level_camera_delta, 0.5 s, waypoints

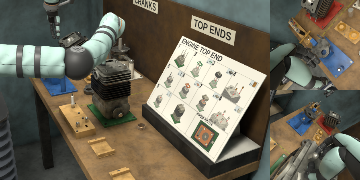R -125 486 1210, 0 100 -1, -42 1 91, 8, tips 14 24 91, 15 54 92, 5 36 62. L -328 430 1402, 19 91 -38, 42 -42 -80, 32, tips 13 -16 105, 20 -61 105, 5 -62 105. Base. Camera 1477, 1 44 90, 100 -2 0

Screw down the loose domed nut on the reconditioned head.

R498500503501466500496t500502499i501495499m500500501 L499500502500500500501t500500500i500500500m500500500 B500500500
